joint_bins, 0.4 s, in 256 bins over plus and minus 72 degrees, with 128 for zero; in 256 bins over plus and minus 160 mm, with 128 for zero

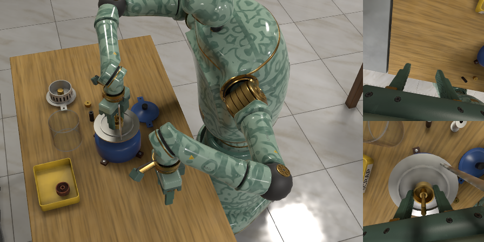R joints 120 2 -102 89 -104 94 -79, 487 52 134, -1 0 -100, -71 -71 1, 42. L joints 155 82 -113 110 161 -143 87, 427 442 270, 0 -1 -100, 2 -100 1, 55. Torso joints 170. Base. Camera 637 1118 1361, -22 -62 -75, -96 28 5

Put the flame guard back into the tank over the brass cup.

129 128 129 128 129 129 128 127 128 128 128 128 128 128 128 128 128 128 128 128
